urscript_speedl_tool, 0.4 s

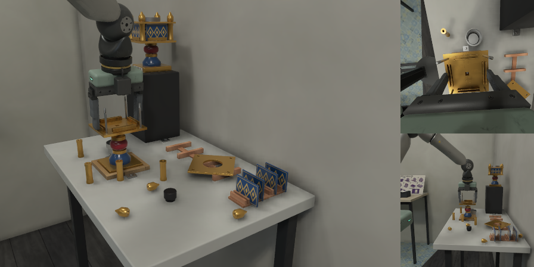R -194 236 784, -8 99 12, 82 -1 57, 91. Base. Camera 357, 0 32 95, 100 -1 0

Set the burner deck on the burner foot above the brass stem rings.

speedl(in_tool([-0.006, 0.000, 0.044, 0.01, 0.02, 0.00]), a=5)
rq_move(67)
set_base([0.000, 0.000, 0.000])
